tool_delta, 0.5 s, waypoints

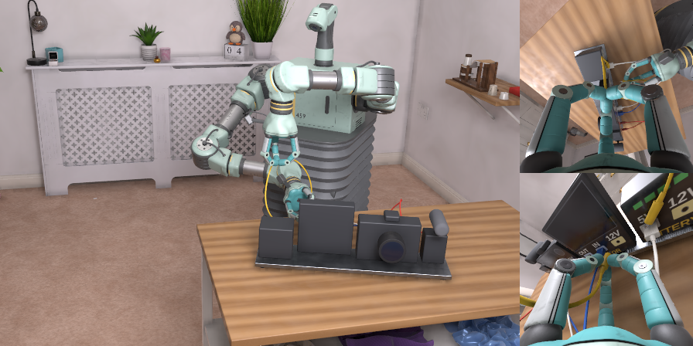R 158 781 1645, 24 21 -95, -37 92 11, 8, tips 0 -13 146, 9 5 145, -11 5 146. L 60 596 1589, -3 100 1, -19 -2 98, 0, tips 0 8 133, 6 -4 133, -7 -4 133. Base. Camera 854, 1 36 93, 100 -2 0

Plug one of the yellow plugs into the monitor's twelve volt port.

R501509514502502490492t499515492i483491489m518490488 L518461588502497503512t500484486i479513479m521512479 B500500500
